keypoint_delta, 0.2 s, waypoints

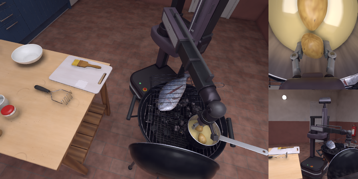R 386 726 295, 0 100 -1, -98 0 -18, 37. Camera 849, 5 81 59, 100 -6 0

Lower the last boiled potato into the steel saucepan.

R500514500496501499505501501
